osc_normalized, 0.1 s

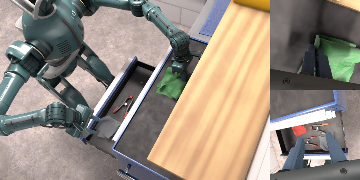R 470 -311 497, 27 33 -90, 2 -94 -34, 40. L 663 86 418, 19 -11 -97, 0 -99 11, 4. Base. Camera 886 -516 1417, -34 38 -86, 86 49 -12

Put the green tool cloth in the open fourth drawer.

[0.000, 0.000, 0.000, 0.000, 0.000, 0.000, 0.27, -0.002, 0.000, 0.030, 0.000, 0.000, 0.000, 1.00, 0.000, 0.000, 0.000]
